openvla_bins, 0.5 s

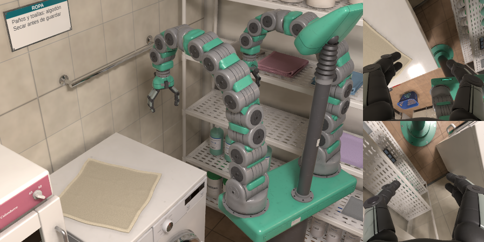R 296 -145 1998, -3 88 47, -91 17 -37, 95, tips 0 -58 146, 12 54 147, -12 54 147. L -76 -68 1879, 0 85 53, 92 -22 34, 94, tips 0 58 146, 12 -53 147, -12 -53 147. Camera 2051, 0 -85 -53

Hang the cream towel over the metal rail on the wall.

39 184 102 112 153 148 122 128 138 128 128 114 128 128 114 128 88 195 84 128 156 146 122 128 117 128 128 142 128 128 142 128
